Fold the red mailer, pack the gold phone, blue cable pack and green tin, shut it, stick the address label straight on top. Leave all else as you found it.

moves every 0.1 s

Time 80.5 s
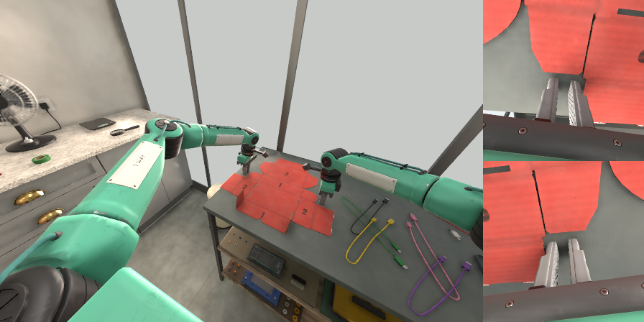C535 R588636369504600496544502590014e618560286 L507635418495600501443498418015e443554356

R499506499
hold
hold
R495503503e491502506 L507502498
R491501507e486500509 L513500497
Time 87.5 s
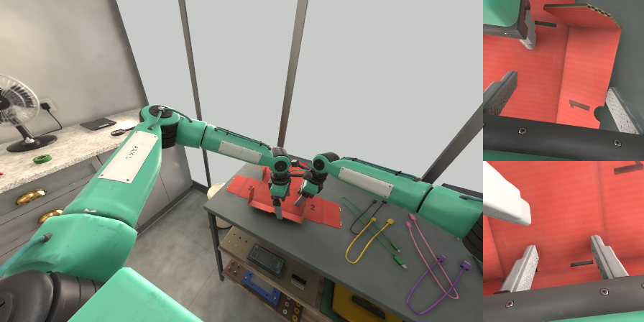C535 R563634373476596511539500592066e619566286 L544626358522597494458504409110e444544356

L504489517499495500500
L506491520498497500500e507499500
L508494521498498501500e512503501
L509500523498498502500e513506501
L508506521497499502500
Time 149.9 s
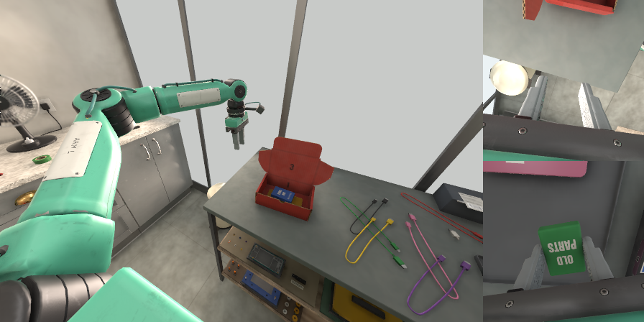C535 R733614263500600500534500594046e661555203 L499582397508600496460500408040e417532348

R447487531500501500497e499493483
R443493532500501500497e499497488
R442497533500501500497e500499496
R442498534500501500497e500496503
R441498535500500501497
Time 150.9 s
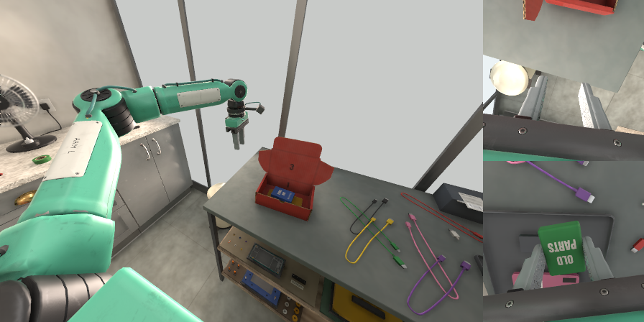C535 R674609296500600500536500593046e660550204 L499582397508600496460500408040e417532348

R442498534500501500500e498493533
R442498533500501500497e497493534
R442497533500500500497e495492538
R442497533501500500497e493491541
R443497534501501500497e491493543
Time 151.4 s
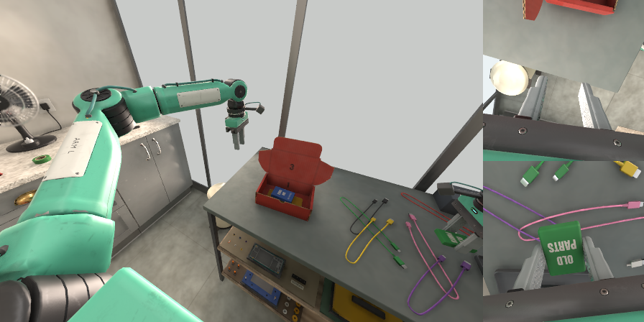C535 R644608313501600500537500593046e658545221 L499582397508600496460500408040e417532347

R442497534e488493546
R442497533e485493548
R443496532500500501497e482493548
R443497533500501501497e479494549
R443498533501501501497e476496549
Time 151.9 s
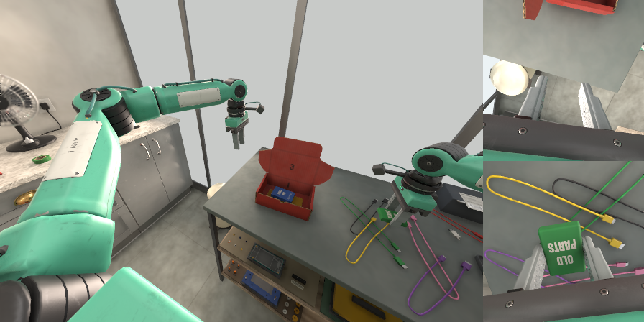C535 R614607331500600499538501592046e650541245 L499582397508600496460500408040e417532347

R443497533501500500497e473497549
R443497532e470499548
R443497532500501500497e466498547
R443497532500501500497e463499545
R443497533501501500497e459501545
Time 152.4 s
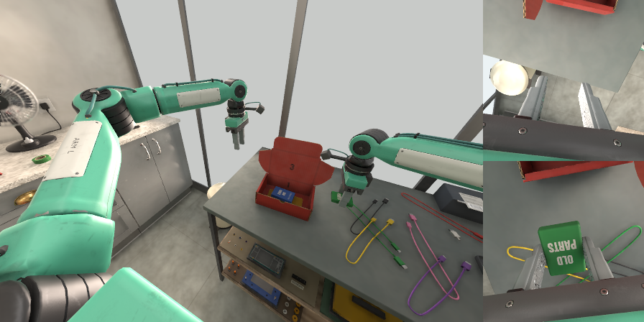C535 R584606348500600499539501592046e633539269 L499582397508600496460500408040e417532347

R444499532501500500497e457503542
R449501531e457506538
R453503530501501501497e457509535
R459506528501501501497e459510530
R464508526501500500497e460511526
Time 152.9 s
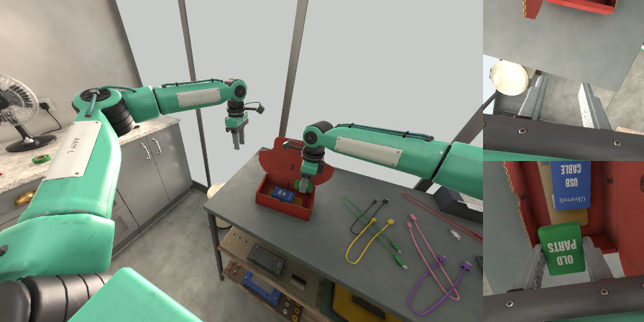C535 R558608364500600499540501592046e611542288 L499582397508600496460500408040e417532347

R467510526501500500497e459512524
R469509524501500500497
R481506515500500500497
R494501504500500500497
hold
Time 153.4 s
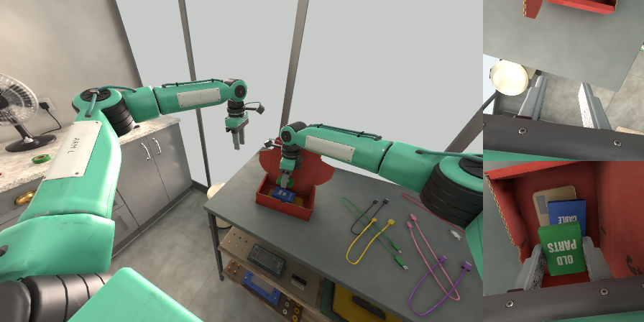C535 R546612374500600499540501592046e596546296 L499582397508600496460500408040e418532347

hold
R500499499
R500499499500500500497
R501500498500500500497
R502499497501500500497
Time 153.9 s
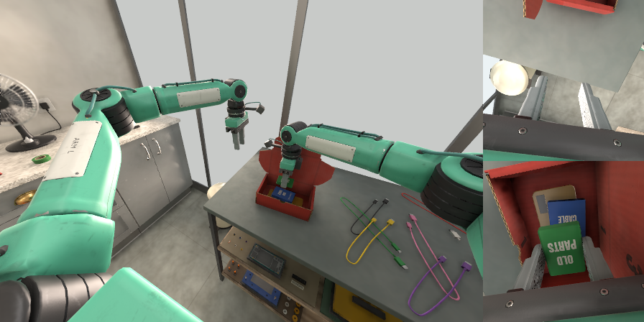C535 R546612374500600499540501592046e596546296 L499582397508600496460500408040e418532347

R502499497501500500497
hold
hold
R500499499500500500497
R501504499500500500490
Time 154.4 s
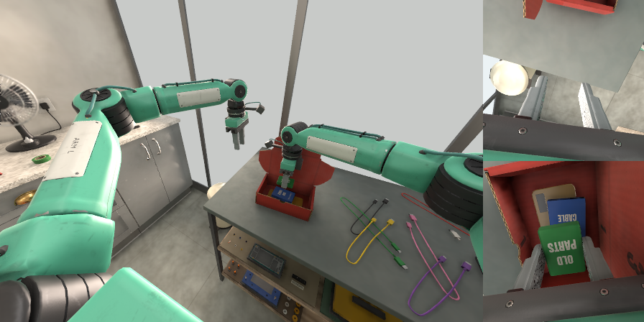C535 R546612374500600500540500592046e597546296 L499582397508600496460500408040e418532347

R501518499500500500490
R501529499500500500490
R500533499
R500528499e496516503
R500521498e496510502
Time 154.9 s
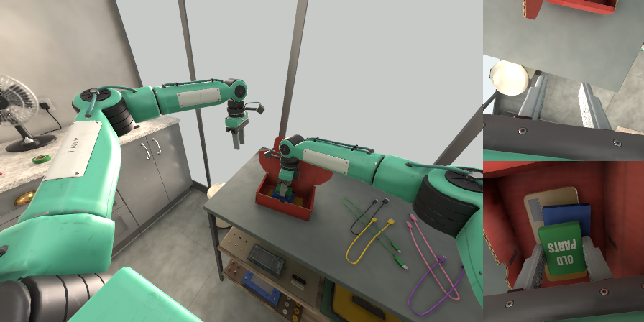C535 R546625374500600500540500592045e596553297 L499582397508600496460500408040e417532347

R500512498500500500512
R500505498
hold
R501499499
hold
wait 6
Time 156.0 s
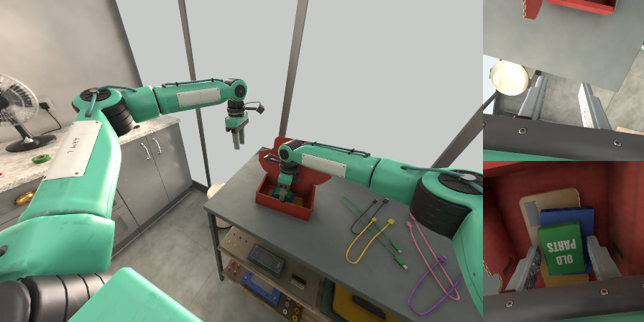C535 R546629374500600500540500592057e596555297 L499582397508600496460500408040e418532347

R500476498 L509497498
R501454498 L517495498e517496504
R505443496 L521493497500500499500e519495504
R511448492500500500483 L520493497e518497504
R522455485 L520494498499501499500e519499504
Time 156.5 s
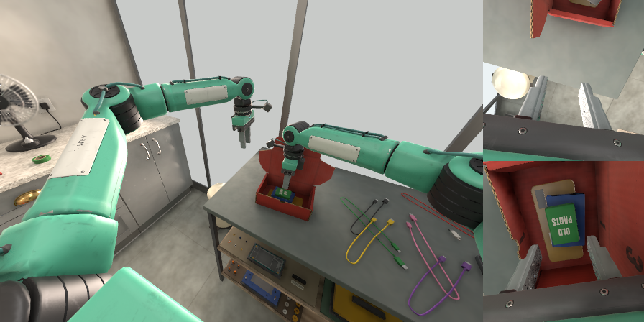C535 R548609373500600500540500592056e599544295 L507580397509600496460500408040e424530348

R533462480 L520494499499501499500
R539466477 L521494498500500498500
R540467477e532483476 L521494497
R540467480500500501500e528484477 L520494498500500499500
R540467487e523487478 L519495499499500499500
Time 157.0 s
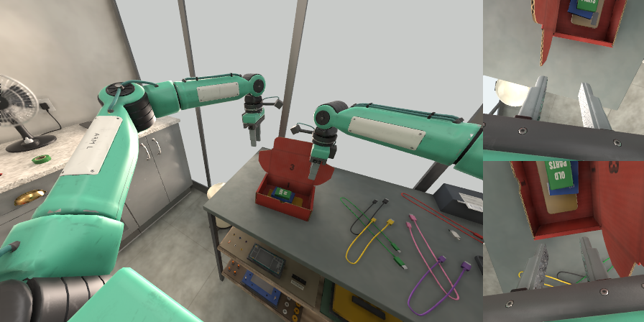C535 R567591363500600500540500592040e616534283 L517577397511599495460500409040e432529350

R539468502502501505500e516495486 L518499503499500498500
R536472518504501509500e509503494 L516503507499500497500
R531486530504500511500e499513506 L513508511
R524501534504500509500e490517515 L509509512499500498500
R513505523503500505500e490513513 L504506507
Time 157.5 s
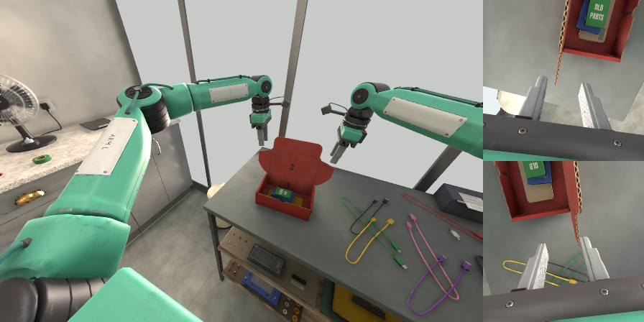C535 R584581373485599506540501592040e619535281 L525580401515599493459499409040e440531352

R504502508
hold
hold
L501499499
hold
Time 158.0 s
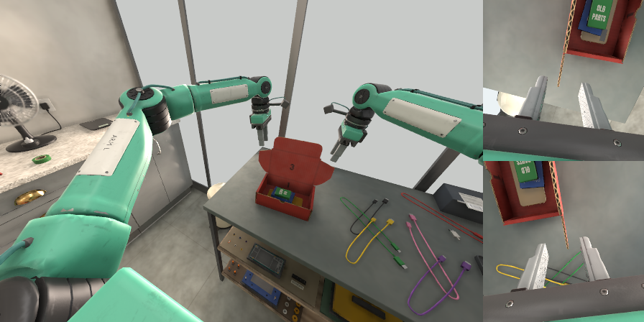C535 R585581375484598507540500592040e619536281 L525580402515599493460500409040e440532352

R499501500
R499500500
hold
hold
hold
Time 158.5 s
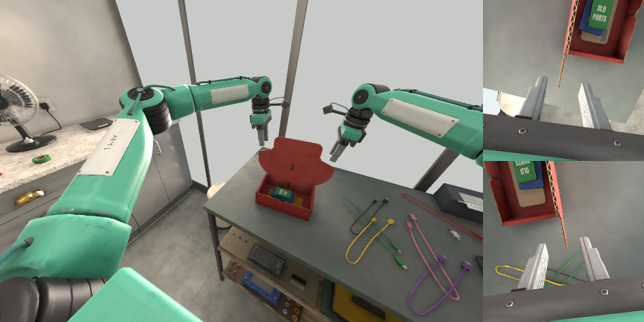C535 R585581375484598507540500592040e618537282 L525580402515599493460500409040e440532352

R500513498 L500513498
R500527498 L499527498
R500535498 L499535498e499515504
R500531499500500500460 L499531499500500500460
R499519497 L500518498
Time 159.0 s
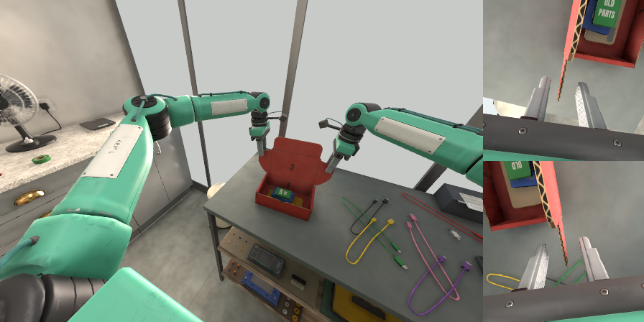C535 R585595375484598507540500592028e621543282 L525594402515599493460499409022e439537353

L500506497
hold
hold
hold
R500499499500501500500 L500499499501499500500
R499499496501509500500 L499498496501491499500
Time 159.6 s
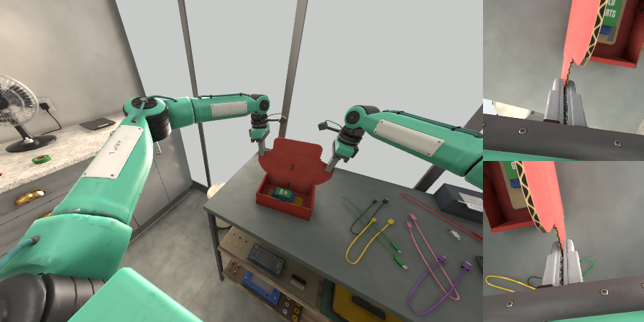C535 R585596375484598507542500591002e621544282 L525595401516599493461500408002e438538353

R497498493501518500500e505494494 L498498492502483499500
R495498491502522500500 L498498491502478498500
R495498492502522500500 L498499491501478498500e492492497
R495499493501522500500 L499499491501478499500e495491497
R495499493501523500500 L500498490501477498500e496493498
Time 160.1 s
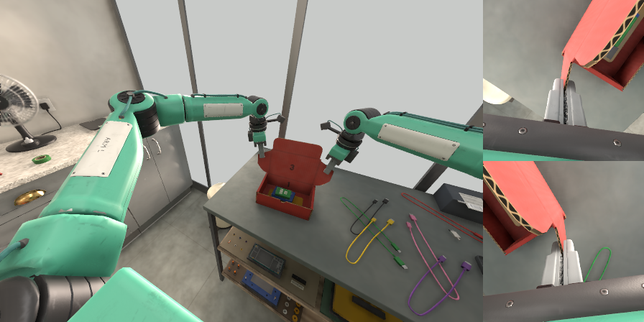C535 R583596372489598515573497568002e625540277 L524595397518598502499503400002e433534352

R493499493502523500500 L500499490502477498500e493495497
R493499493503522500500 L501499490502478497500e495494497
R492499493503522500500 L501499489502478497500e497493497
R492500494503522501500 L502499489502478497500e498492497
R491500494504522501500 L502500489503478496500
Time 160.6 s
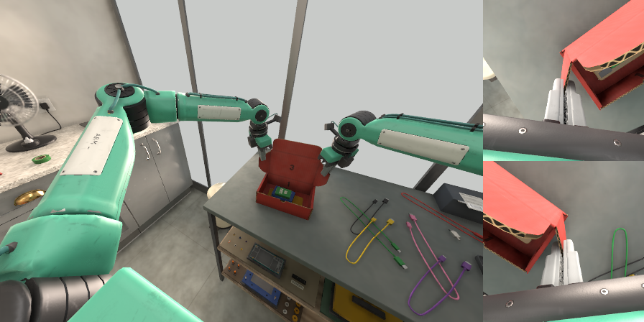C535 R579596369497597524594495533002e626535275 L524595393519597514540505408002e429530349

R491501494504522500500 L503500489503478496500
R491501494504522501500e494491502 L503500489503478496500
R491501495505522501500 L504501490503479495500
R490501496505522501500 L504500490503479495500e504491497
R490501496505521501500 L504501490503479494500e506490497
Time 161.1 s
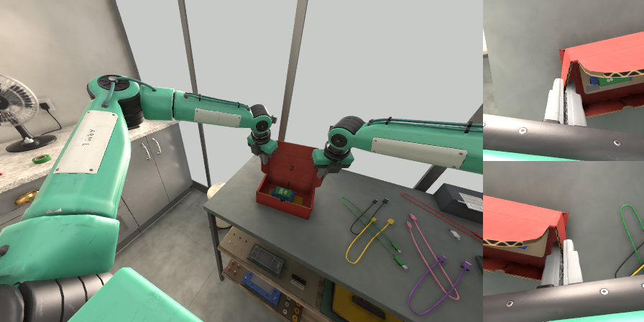C535 R575597367507595532600495492002e624529274 L525596388518595526573505432002e428525348

R490502496507520501500 L504501490504479494500
R490503495508520501500 L504502489505480493500
R490504494511518501500 L504504488507482491500
R490506493513516499500e493492502 L502505487510485490500
R490509490516511497500e493492502 L500509486513490490500
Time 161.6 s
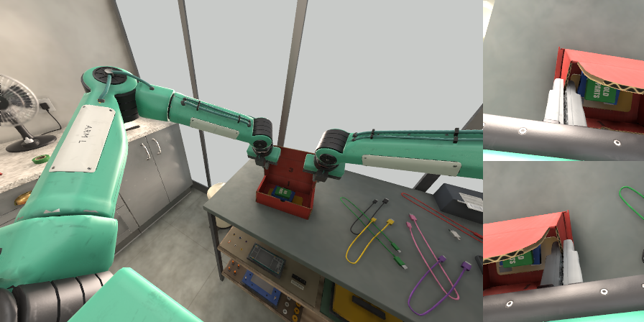C535 R571600364520587545591500459002e621525275 L526599383520587545592500460002e428521346

R491512488518506494500e494495502 L498511485516494490500e492517506
R492514488520502492500e495500505 L497513486519498490500e490526508
R493515489521499491500e494506508 L496514487520501491500
R494517489521498490500 L497515488521502491500
R494518490521499490500 L498517488521502491500e498539512
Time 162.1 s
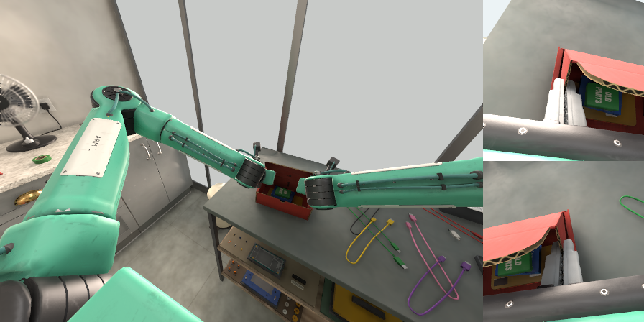C535 R568608358532562572590503457002e619525277 L524607378531561573593498463002e425531349

R495518492521499489500 L499517490521502491500e500547512
R495517494519498489500 L499516492519502492500e503543510
R496511496512498493500 L500509494513502496500
hold
R498500499
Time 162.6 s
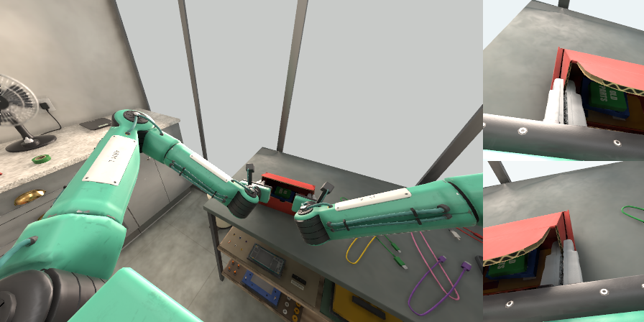C535 R567614356537542583591503458002e614533283 L523613376536541584592498462002e425547353

L503498497
L503499497500502500518
hold
L501498499501501501500
R500499499501500499500
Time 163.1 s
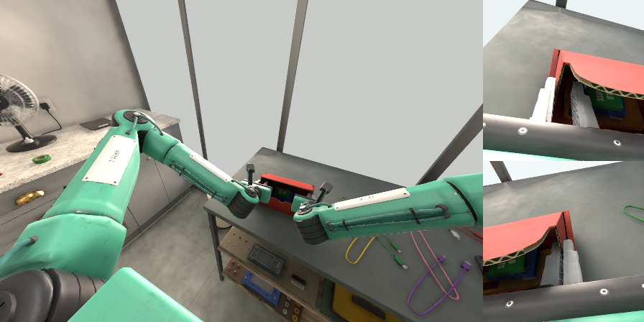C535 R567614356537542583591502459002e614533284 L523612375537541584592499461020e425547353

L500498498
L496493491
L493487483
L491484479e495492497
L492485480e495491498
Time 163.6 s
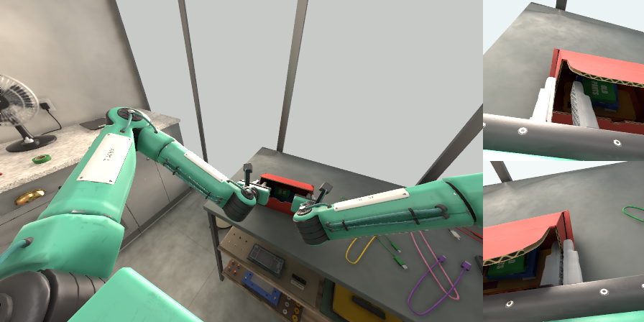C535 R567614356537541583591502459002e614534284 L520608369537541584592499460020e423545352

L495490487
L495495496
L480498508e467514492
L464498516499501500500e439517482
L465496519496507500500e430516472
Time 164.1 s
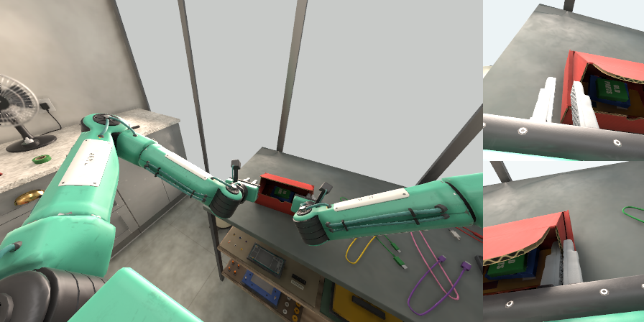C535 R567614356537541583591501459002e614534284 L510606371538542582591498459020e409548348

L479492518493513501540e437508469
L494489516490518501540e452497471
L502487514488521501540
L505487512487522501533e478488482
L505487511488522501500e488486488
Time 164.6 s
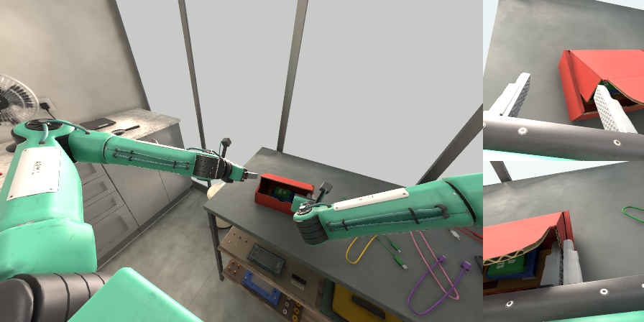C535 R567614357537541583591501459002e614534284 L508601380561557555572488432080e387546334

L505488509490519500500
L505490507492515500500e505478498
L504492506492512500500e509485502
L505494506492512501500e507497505
L507495506492514501500e509511510
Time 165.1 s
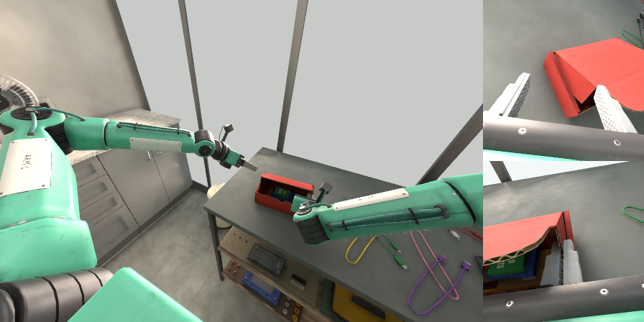C535 R567614357537541583591501459002e614534284 L510596384572563528552476418080e387539333

L510496505491516501500e511521514
L515497504489519501500e519521519
L520499504488521501500e530518524
L526500503487522500500e541517528
L529502502487522500500e549516529
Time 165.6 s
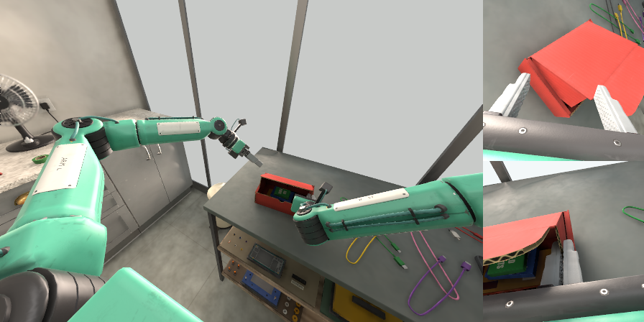C535 R567614356537541583591501459002e614534284 L520596387575565486520458411080e399548343

L530503502487523500500e555519528
L529504502488522501500e559528526
L529504502487522501500e566534523
Re499502501 L528504502487522501500e573534518
L527504501487522501500e580531511
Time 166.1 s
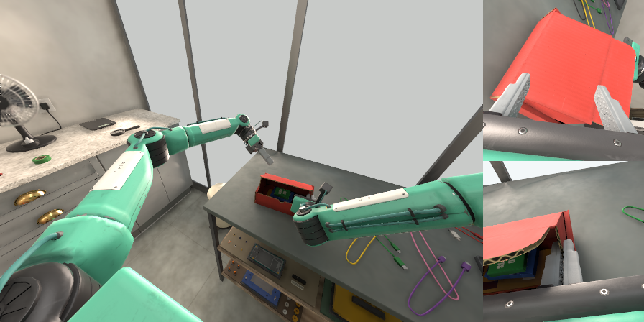C535 R567614356537541583591501459002e614533284 L534598389560557443485438423080e430562355

L524506500488521501500e588526506
L523510498491516501500
L522516494495509501500
L519521491
L516525489500501501500
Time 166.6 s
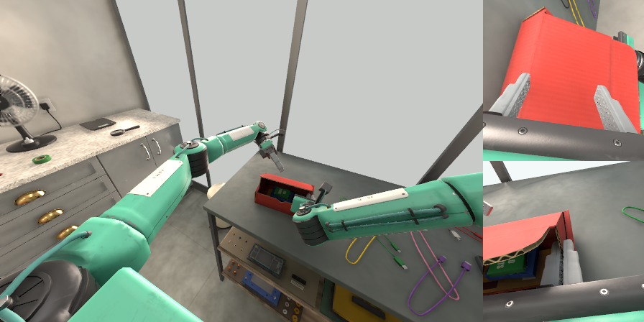C535 R566614356537541583591501459002e613533284 L546606388546549426471430435080e461572356

L513524488
L509522487
L504514489
hold
L500502496
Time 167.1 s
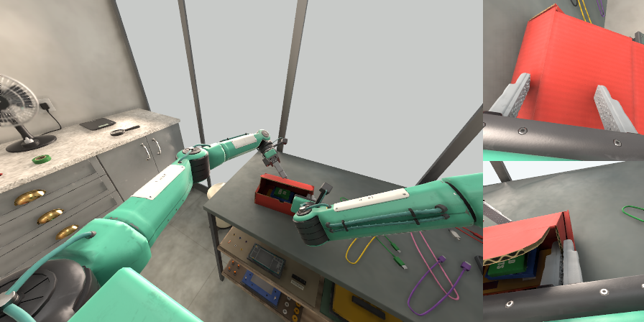C535 R566614356537542583591502459002e614533284 L549614384546550427471430434081e462577355

hold
R500499500501500500518
hold
hold
hold
hold
